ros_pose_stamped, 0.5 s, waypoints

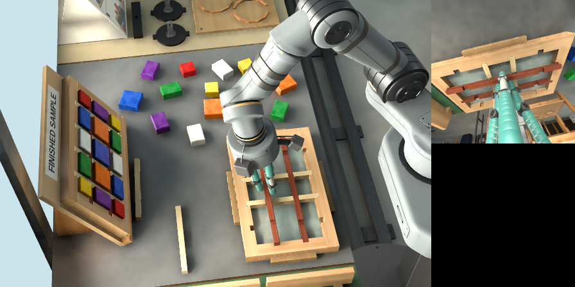R 399 -63 42, -20 0 -98, 49 -87 -10, 20. Base. Camera 589 786 1351, -5 -60 -80, -99 12 -2
pose: {position: {x: 0.3992, y: -0.0628, z: 0.0423}, orientation: {x: -0.961, y: -0.257, z: 0.099, w: 0.025}}
gripper: {position: 0.0199}
base: {forward: 0.0000, left: 0.0000, turn_left: 0.000}

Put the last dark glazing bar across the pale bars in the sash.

pose: {position: {x: 0.3995, y: -0.0638, z: 0.0367}, orientation: {x: -0.966, y: -0.259, z: 0.022, w: 0.000}}
gripper: {position: 0.0093}
base: {forward: 0.0000, left: -0.0001, turn_left: 0.000}
